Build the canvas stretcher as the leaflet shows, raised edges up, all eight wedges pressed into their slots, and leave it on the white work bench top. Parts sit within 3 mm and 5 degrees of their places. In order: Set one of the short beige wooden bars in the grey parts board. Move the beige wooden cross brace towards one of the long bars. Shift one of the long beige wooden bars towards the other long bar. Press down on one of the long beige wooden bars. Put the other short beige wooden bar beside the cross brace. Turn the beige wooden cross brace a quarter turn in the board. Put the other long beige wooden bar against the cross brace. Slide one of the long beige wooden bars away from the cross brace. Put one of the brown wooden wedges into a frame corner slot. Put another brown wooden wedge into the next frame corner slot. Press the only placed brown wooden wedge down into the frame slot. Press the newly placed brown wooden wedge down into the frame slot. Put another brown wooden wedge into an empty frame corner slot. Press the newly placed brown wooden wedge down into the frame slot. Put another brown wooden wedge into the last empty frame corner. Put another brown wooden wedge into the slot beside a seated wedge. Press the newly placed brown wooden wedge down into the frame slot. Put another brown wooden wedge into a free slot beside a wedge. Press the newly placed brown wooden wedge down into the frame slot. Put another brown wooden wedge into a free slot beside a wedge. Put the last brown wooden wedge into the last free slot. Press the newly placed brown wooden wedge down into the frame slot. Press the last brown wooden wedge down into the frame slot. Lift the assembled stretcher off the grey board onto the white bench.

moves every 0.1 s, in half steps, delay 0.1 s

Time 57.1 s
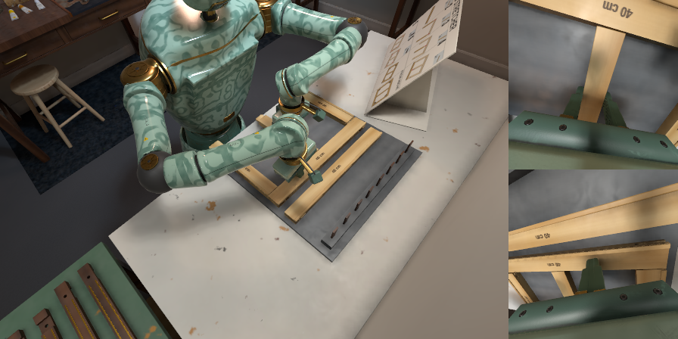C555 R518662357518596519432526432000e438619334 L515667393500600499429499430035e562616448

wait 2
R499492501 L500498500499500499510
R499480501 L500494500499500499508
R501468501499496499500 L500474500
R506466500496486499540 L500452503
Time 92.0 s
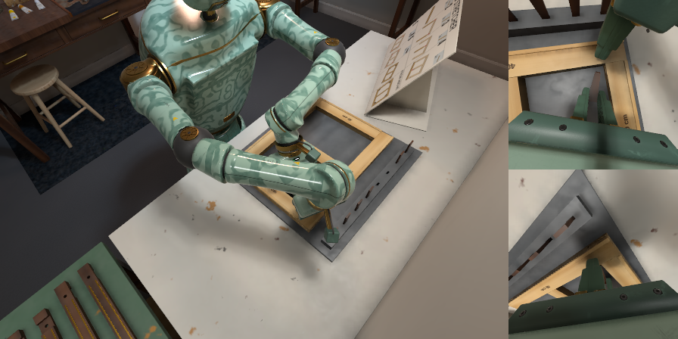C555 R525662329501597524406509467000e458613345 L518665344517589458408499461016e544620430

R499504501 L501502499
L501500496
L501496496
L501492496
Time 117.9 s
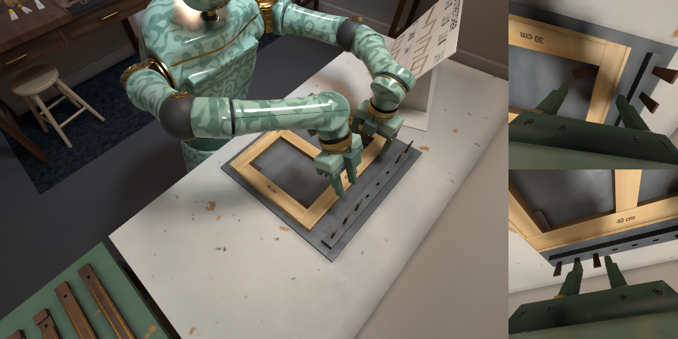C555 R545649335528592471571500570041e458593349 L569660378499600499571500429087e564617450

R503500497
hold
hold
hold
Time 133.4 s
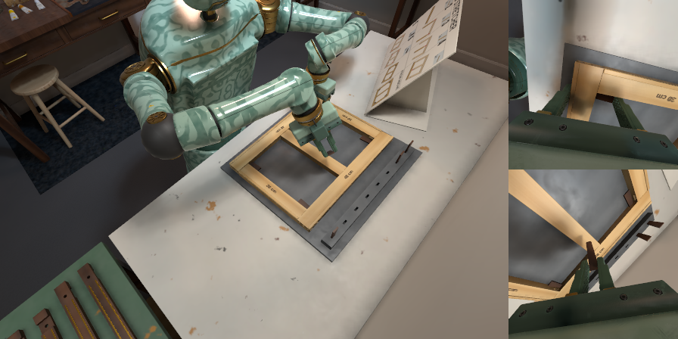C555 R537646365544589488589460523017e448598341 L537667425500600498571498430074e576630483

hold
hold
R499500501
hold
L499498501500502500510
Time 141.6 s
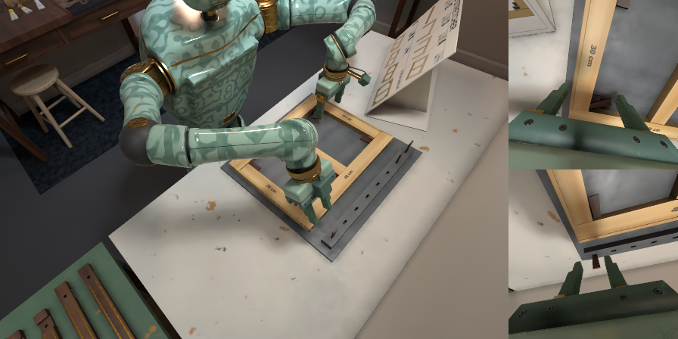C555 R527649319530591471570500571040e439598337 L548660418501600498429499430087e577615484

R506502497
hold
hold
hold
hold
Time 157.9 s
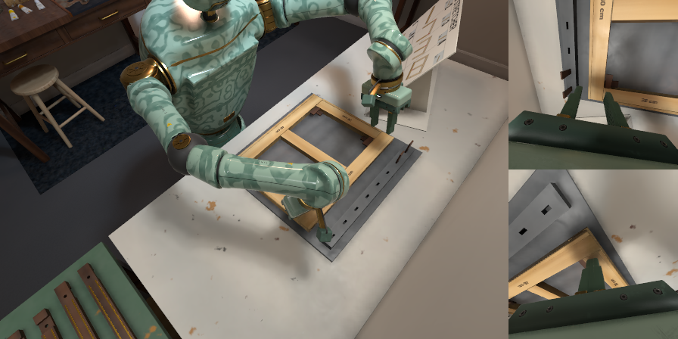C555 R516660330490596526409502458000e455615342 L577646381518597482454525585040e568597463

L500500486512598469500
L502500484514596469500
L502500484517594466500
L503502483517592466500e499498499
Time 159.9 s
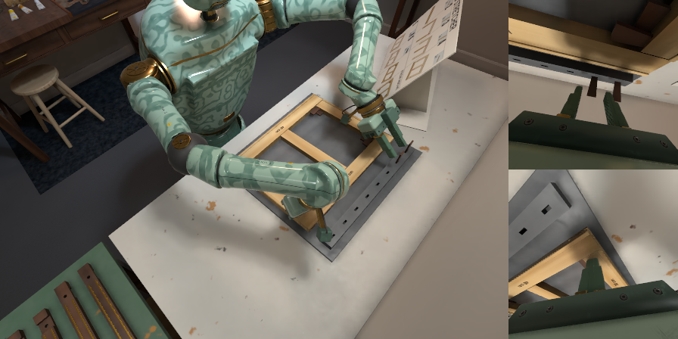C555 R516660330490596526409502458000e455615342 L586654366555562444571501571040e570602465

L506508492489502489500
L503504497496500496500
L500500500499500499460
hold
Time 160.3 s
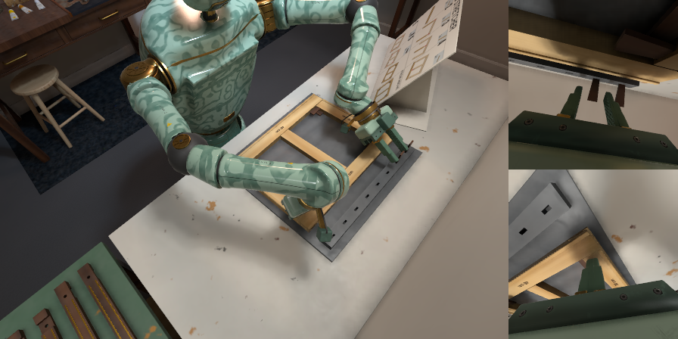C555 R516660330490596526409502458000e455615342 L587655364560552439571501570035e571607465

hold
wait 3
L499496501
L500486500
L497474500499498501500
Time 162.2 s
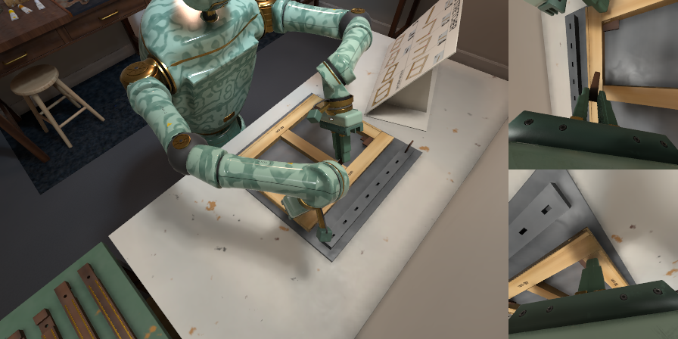C555 R516660330490596526409502458000e455615342 L544648357510586449452549573016e565612452

L428532464509438572500
L434534467512444564500e462556456
L451542475511460545500
L473548487507476527500
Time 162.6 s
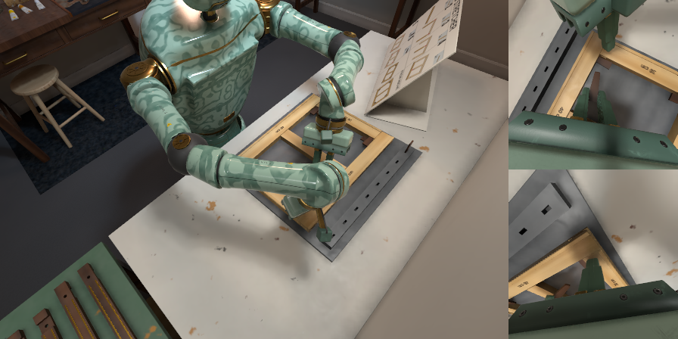C555 R516660330490596526409502458000e455615342 L530655349486589456411508545016e557623442

L490540496
L497528500
L499514501
L499504501500500500500
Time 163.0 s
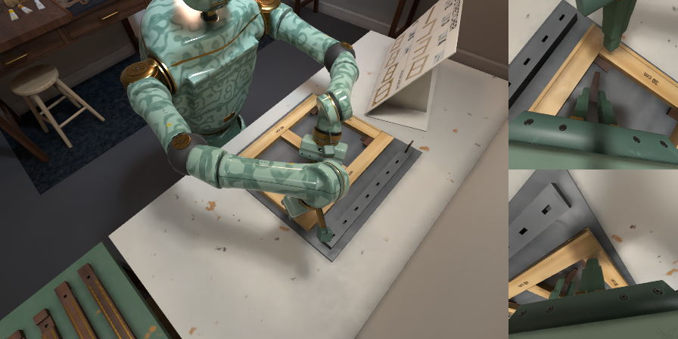C555 R516660330490596526409502458000e455615342 L528663348482588457408501539016e555630440

hold
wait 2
R499506501501498499500 L500506500500498500500
R499512504503498500500 L499514499500496500500
R497512503503498500500 L497514497
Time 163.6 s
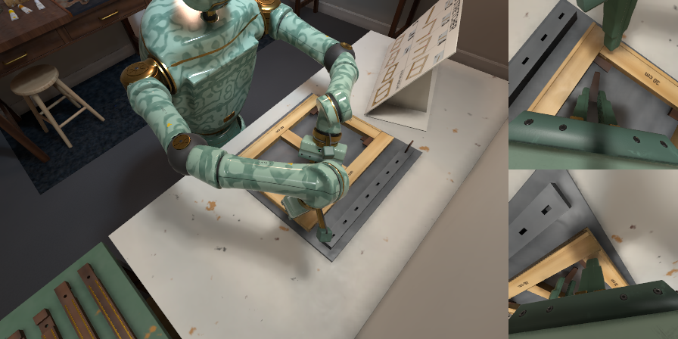C555 R516660330490596526409502458000e455615342 L528664348482588457408500538016e555631440

R499508501
R499504501 L497502497
L496500496
L497490497
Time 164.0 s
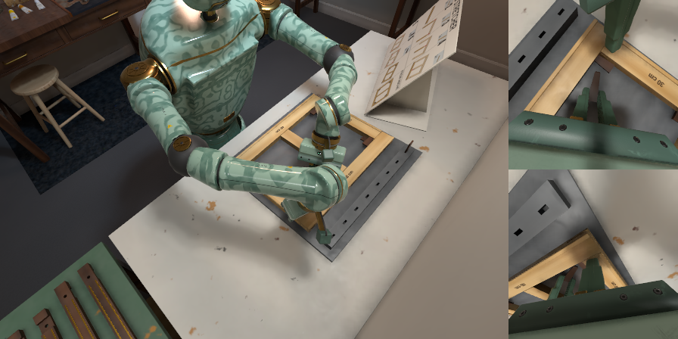C555 R516662330490596527410503457000e455616342 L528666348483588457407500537016e554632440

L497482497
L492484486
L485492476
L485496476
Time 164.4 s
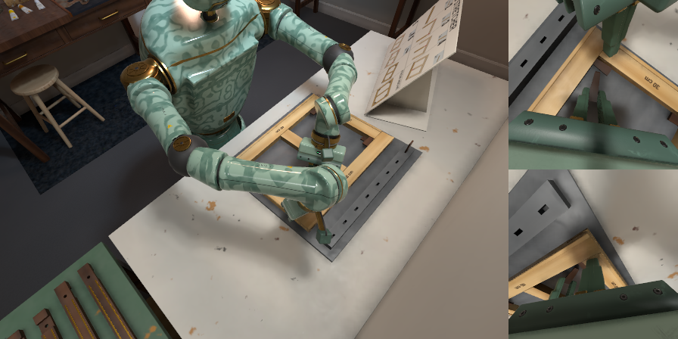C555 R516662330490596527410503457000e455616342 L527663346483588457407500537016e553630438

L486498483
L489498489
L492498491
L494498491
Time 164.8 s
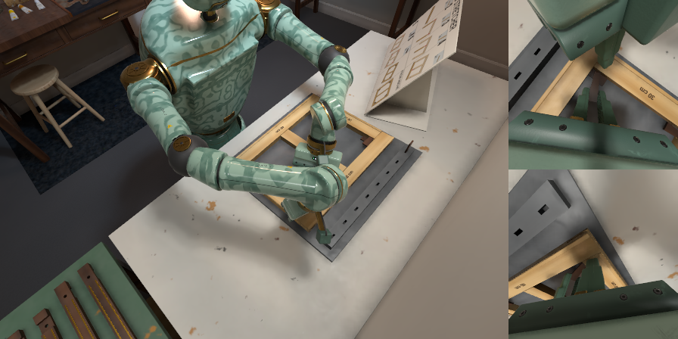C555 R516662330490596527410503457000e455616342 L524663342483588457407500537016e549629435

L494500491
hold
hold
hold
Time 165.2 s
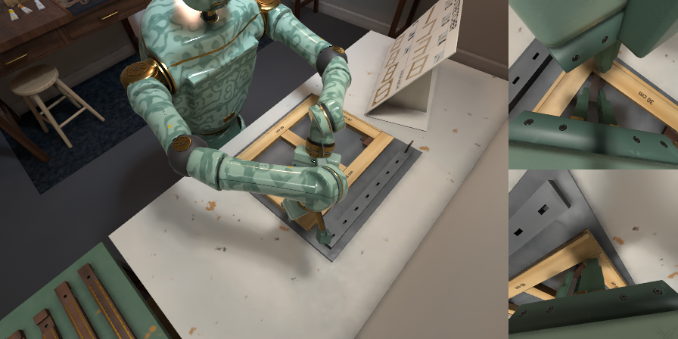C555 R516662330490596527410503457000e455616342 L523663340483588457407500537016e548628433

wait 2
R499492501 L499498499500500500510
R499482501 L497498500500500500505
R499482501 L499490501
L499482504
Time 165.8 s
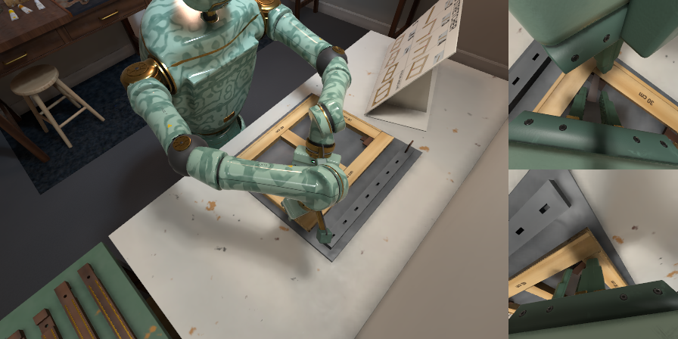C555 R516660330490596527410503457000e455615342 L523663340483588457407500537021e548628433

L499480501
L500480500
L503472503500502497500
R500498503499498499500 L511462509499508493500
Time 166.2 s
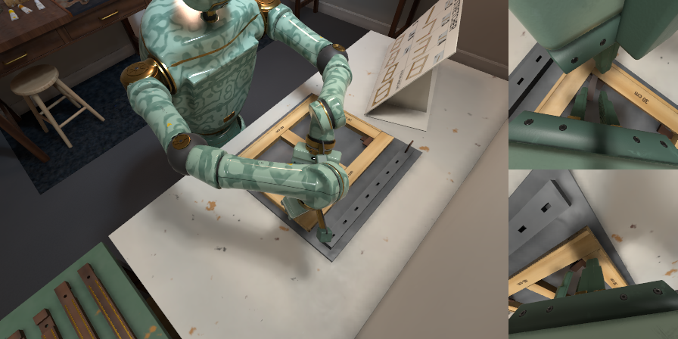C555 R516660330490596527410503457000e455615342 L523660340483588457407500537021e548626433

R497496508494492494500 L534458526497526480500
R493494518487482490540e466514480 L559458543497546466519
R487494532476468484540 L580464556499562453500
R484498541469458480540 L591470564500570446500
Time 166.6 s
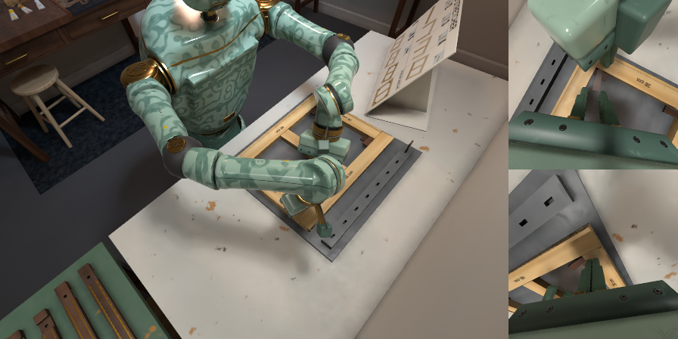C555 R515659332492597522413504451016e451616340 L529652345488590458416514553023e552619436

R486500537473462484540 L597476570503576446500e549460561
R490502527482472490532 L597478570508578448500e543464561
R494500514490484496500 L600484570512578446500
L598490569515576446500
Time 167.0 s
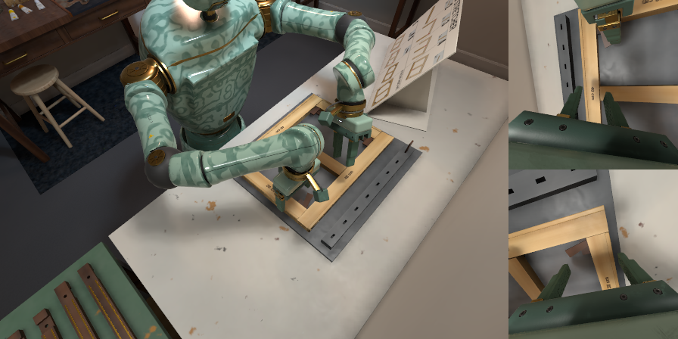C555 R512659339499600502428501430088e442618336 L549647358502592461464537586040e563611449

L597496570517576449500
L598500572520578449500
L598502569524576451500
L594504562524572454500
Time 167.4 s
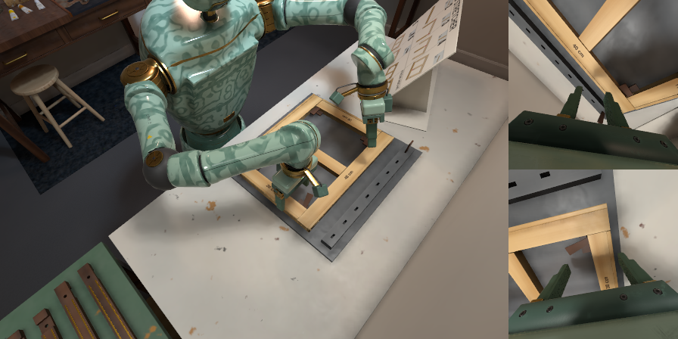C555 R512659339500600501430500428088e442618336 L569646372518592465529529591040e569604462

L584508540522558465500
L572512516517540475500
R500500500 L551512495509520486500
L528510486503506494500
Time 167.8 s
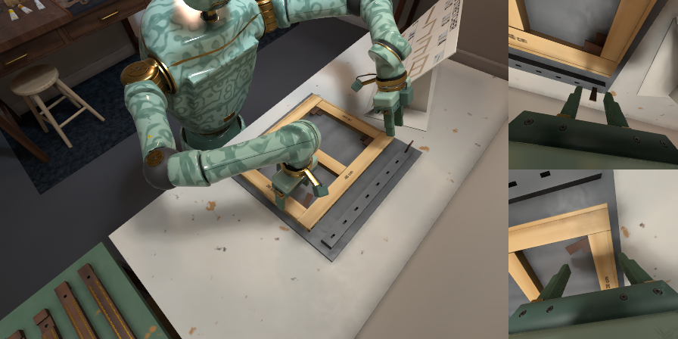C555 R512659339500600501430500428088e442618336 L588648381529591469569503573040e572601470

L511506489
hold
hold
hold
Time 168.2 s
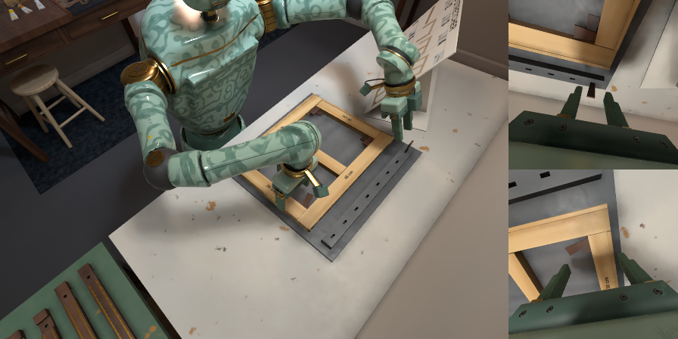C555 R512659339500600501430500428088e442618336 L592649378530590469571501571040e571602467

hold
R499498501500500500505 L501502499492500491500
R500500500 L507508496480500480500
R506508497 L513514490466500466500
R511516494500502500500 L517518486457500456500e519548545
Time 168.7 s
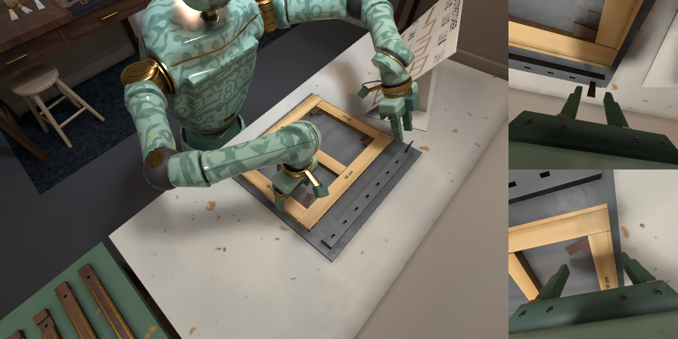C555 R512659339500600501430500428093e442618336 L592650378536586464571501571040e572604470

R510524496 L514520483455502454500
R504526499 L513516485462502461500e508536523
R500524500 L507512487476502476500e501502504
R499518499 L506506492487502487500e497480494
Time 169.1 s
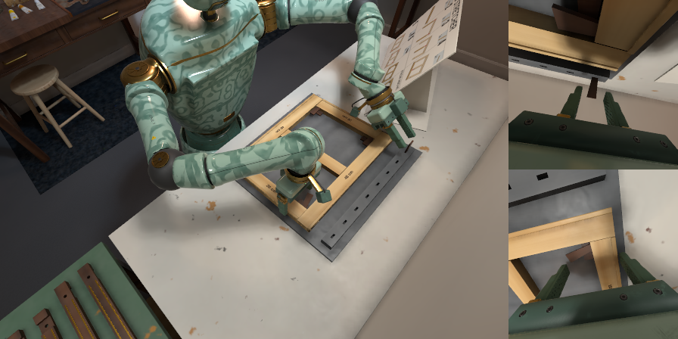C555 R514664338499600501430500429093e444621336 L595654375557559442571501571040e575612477

R499510496 L503502497e497482494
R500502489 L501500501499500499460
R506496483
R510494479
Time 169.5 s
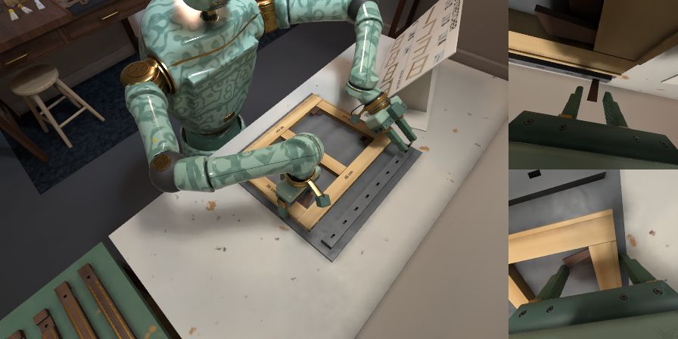C555 R514667337500600501430500429093e443622336 L596655374559552439571501570023e575610476

R512492477
R513492479 L500496500
R511494489 L500486500
R507498501499500499489 L496474501500498503500
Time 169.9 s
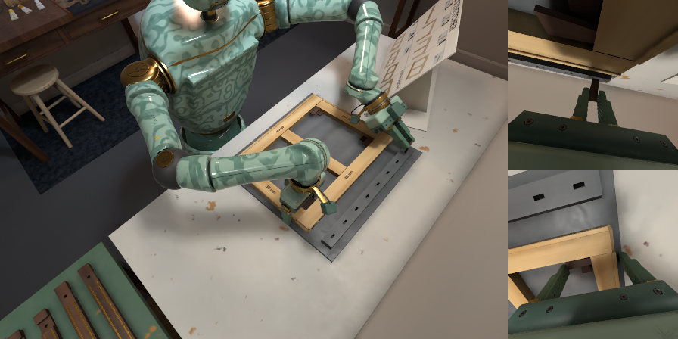C555 R517666332500600501430501429093e446621337 L596655374559552439571501570016e575610477

R503498506 L480462503500496511500
R500498503500500500482 L456458501498494524500
R499496501 L421470499498488544500
L390484499499482559500
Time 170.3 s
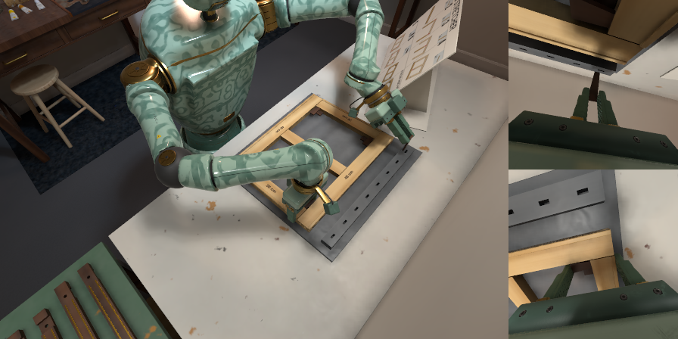C555 R518665332500600501430501429074e447620338 L592649374556557440569507572016e574605477

L367492499502476568500
L360494500504474572500
L361494502506472572500
L367494502509470567500
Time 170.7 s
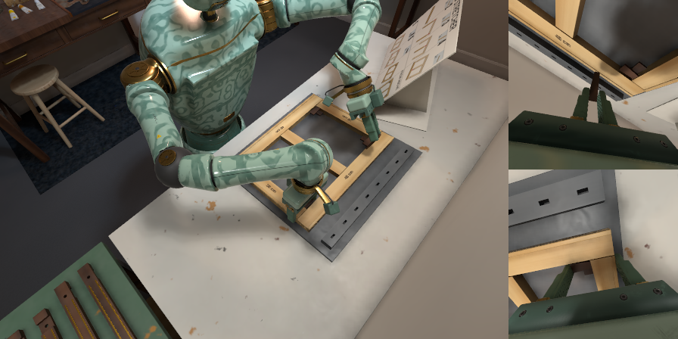C555 R518665332500600501430501429074e447620338 L567646374534578447548534581016e572602471

L392494502509476552500
L425494501508482537500
L462498501505490520500
L484500501
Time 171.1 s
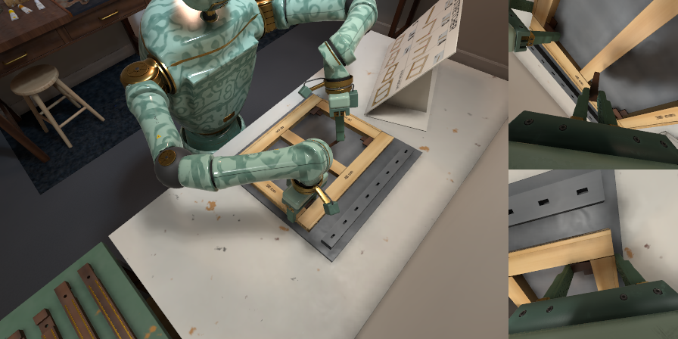C555 R518665332500600501430501429074e447620338 L546645374510590457518541589016e570602464

L499498501500500503500
hold
hold
hold
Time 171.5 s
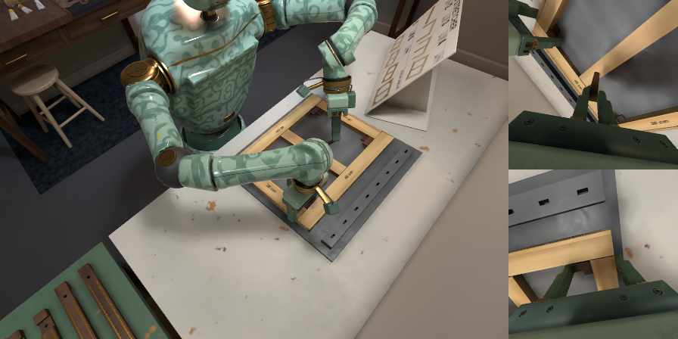C555 R518665332500600501430501429074e447620338 L544645374507590458516541590016e569603463

R499496501500500500510
R499496501500500500509
hold
hold
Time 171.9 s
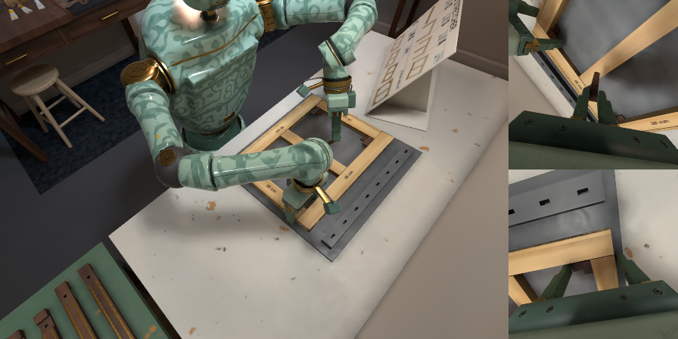C555 R518665332500600501430501429083e447620338 L544645374507590458516541590016e569603463

hold
R500484500
R499466501 L496500501
R494460506499500499500 L482502501501496507500
R486466511497500497460 L462508501505490517500
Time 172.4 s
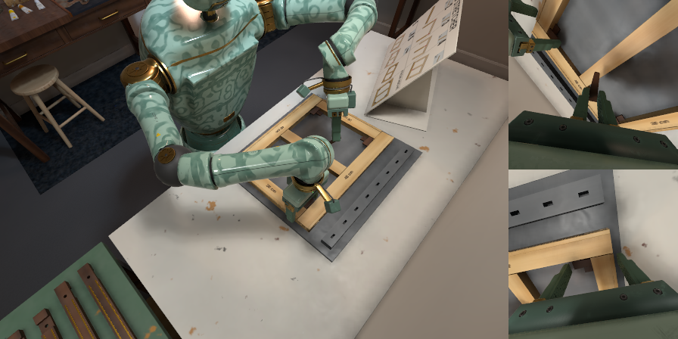C555 R518662332500600501430501429083e447618338 L544645374507590458515541590016e569603463

R463476531499500493460 L429516502511482531500
R439482552500500489460 L398522502517476545500
R420488567499500484460e413532471 L377526503522470554500
R413494574497500483460e411538478 L373526502526468555500
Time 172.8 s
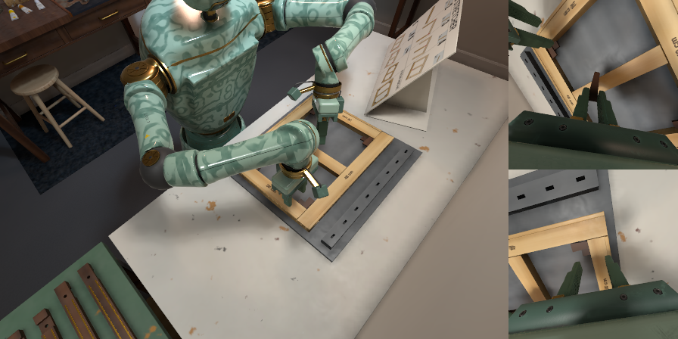C555 R511657338505600499430503429042e438618334 L531649375492593465497535594016e568607457

R409498578497500483500 L380528503528468551500
R409498578499500484500 L391528503525472545500
R414502573500500486500 L422536504519482534500
R426508564502500487500 L458542502511490520500
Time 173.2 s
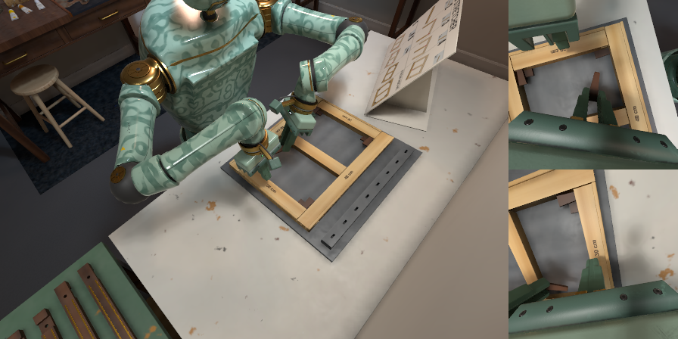C555 R493656354518598496431510429000e420625331 L506654375465591479467509594016e562618448

R449514545500500492500 L483540503
R471518525501500496500 L494530503
R490512510 L499516501
hold
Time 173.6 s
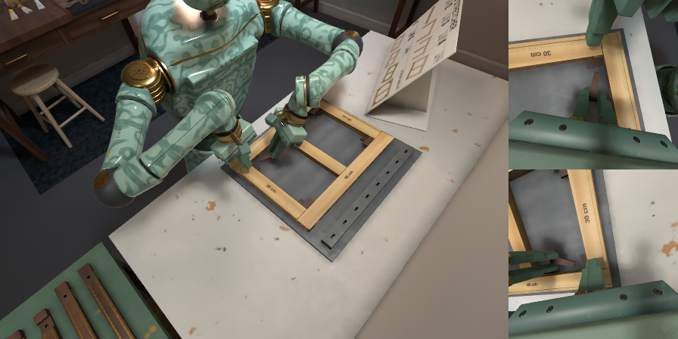C555 R482659363525597495431514429000e410629331 L500662376457589481462501593016e561625447

R500500503500500500500
hold
R499500501
hold
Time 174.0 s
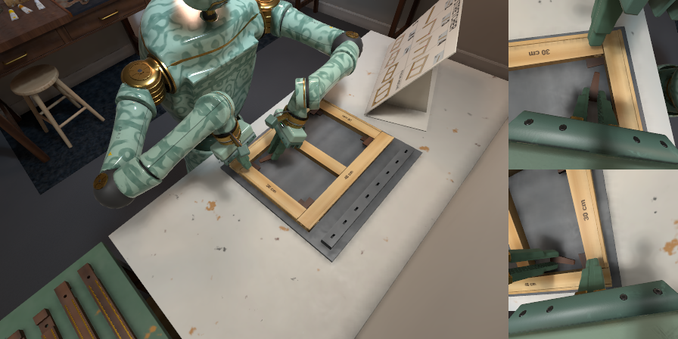C555 R481659364524597496431514429000e410629331 L500663376458589481462501593016e561626447

hold
R497508503499500501500 L499506501
R493518504 L494514503
R494518503 L494514503
R496512501 L494506500
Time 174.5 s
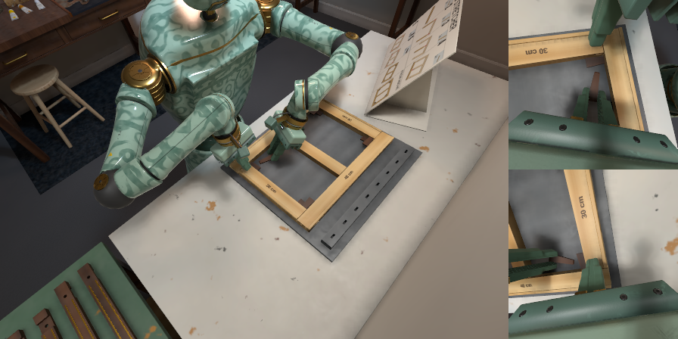C555 R481662364524597495431513429000e409630331 L500665376458589481462501593016e561627447

L496502499
R499504501 L494500497
L494490497
L494482497
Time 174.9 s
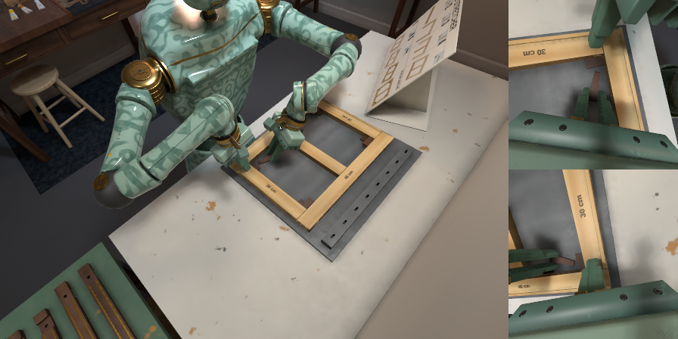C555 R480662364524597495431513429000e409631332 L499665375457589481462501593016e560627446

L487484493
L478492486
L476498484
L482498487
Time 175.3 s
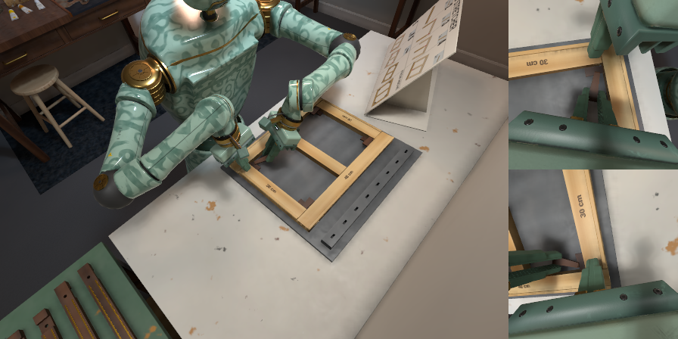C555 R480662364524597495431513429000e409631332 L496663373457589482463501593016e559626444

L487498490
L490498490
L490500493
L489500497
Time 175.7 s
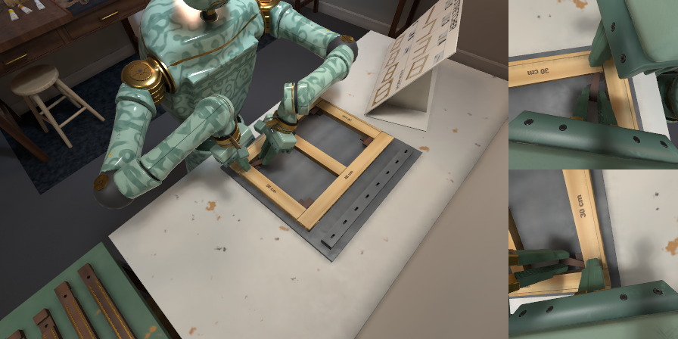C555 R480662364524597495431513429000e409631332 L493663371457589481462501593016e556625441

hold
L497498500
hold
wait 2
R499492501 L500498500500500500510
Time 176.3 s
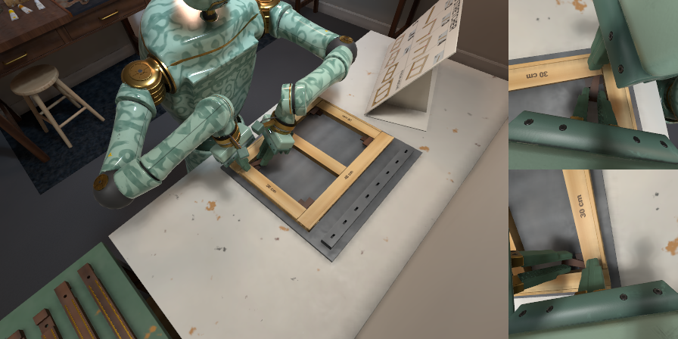C555 R480662364524597495431513429000e409631332 L492663371458589482462501593016e555625440

R499482501 L500498500500500500505
L500490500
R500492503 L500484500
L500482500
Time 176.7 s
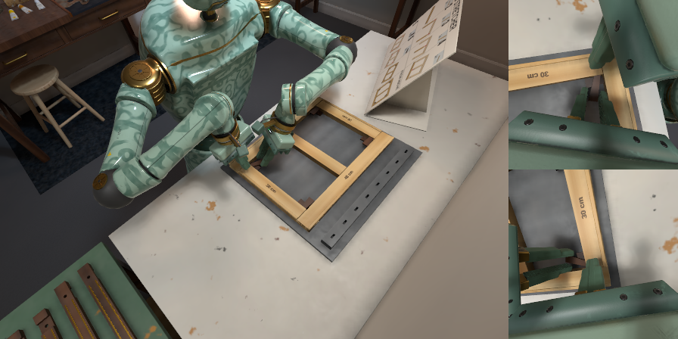C555 R480660364524597495431513429000e409629331 L492662371458589482462501593021e555625440

R500498500 L501482501
L506474500501500499500
R500500500499500501500 L516466499501498496500
R507498499500500506500 L548466495504492490500
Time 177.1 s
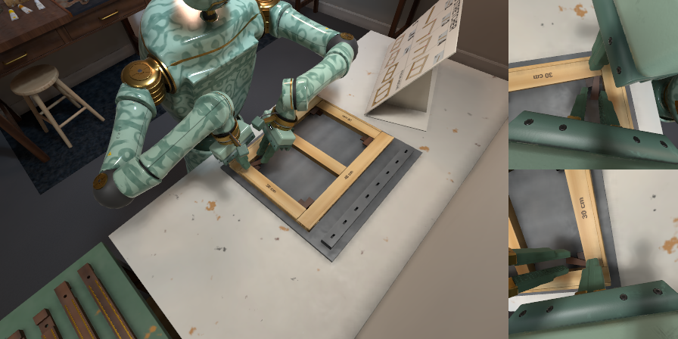C555 R480660364524597495431513429000e409629331 L493658371458589482462501593021e555622440

R517496495503500514540 L585472489506486483479
R531498489504500524540 L615484486507482479500e513458516
R540500486505500531540 L627494484507478473500e510462513
R534502489504500527540 L635498483507476473500
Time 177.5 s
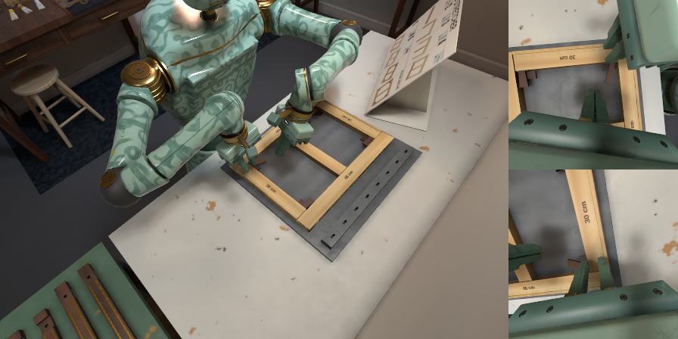C555 R484660363514599497430508429034e417627331 L508653368469593482455502589000e557614442

R523500495503502520540 L635496483506478472500
R510500499501502510515 L632496483505478470500
R504498499500500503500 L635496483503476469500
L633498481502476470500
